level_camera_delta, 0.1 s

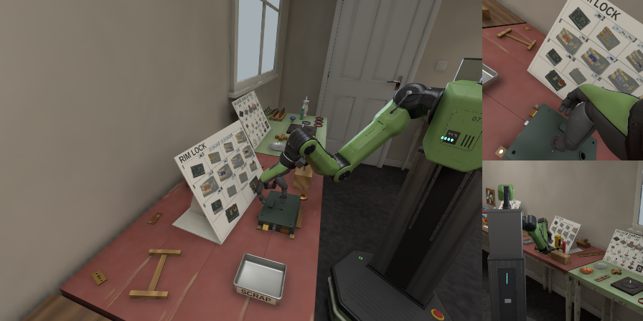R 126 467 631, 17 98 -12, -94 20 28, 50, tips 15 14 124, 24 79 126, 6 79 125, -10 40 66. Base. Camera 550, 2 45 89, 100 -3 0

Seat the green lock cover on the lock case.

R499502503501501500501t500500500i500500500m500499500r500500500 B500500500
